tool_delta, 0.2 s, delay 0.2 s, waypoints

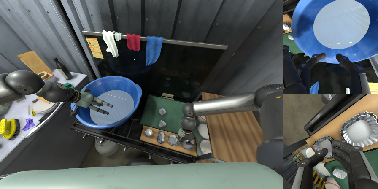R 308 730 174, 20 96 -20, -69 28 66, 14, tips 0 -16 145, 23 14 146, 0 15 147, -23 14 146. L -266 473 335, 26 87 42, -84 -1 54, 27, tips 0 23 145, 23 -102 129, 0 -21 146, -23 -103 129. Base. Head -2 50. Camera 1478, 0 77 64, 100 0 0

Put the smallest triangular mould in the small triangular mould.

R496500489500500500502t500499500i500502501m500500500r500502500 L500500500500500499501t500501500i500500500m500500500r500500500 B500500500
